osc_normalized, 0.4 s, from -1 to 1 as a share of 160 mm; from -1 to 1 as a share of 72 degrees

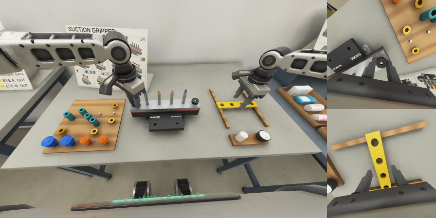R 447 -387 38, 0 0 -100, 100 0 0, 54. L 414 97 94, 0 0 -100, 68 73 0, 28. Base. Head -3 52. Camera 115 -4 427, 61 -3 -79, -5 -100 0

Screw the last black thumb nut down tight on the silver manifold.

[0.000, 0.000, 0.000, 0.000, 0.000, 0.000, 0.02, 0.000, 0.000, 0.000, 0.000, 0.000, 0.025, 0.21, 0.000, 0.000, 0.000, 0.000, 0.000]
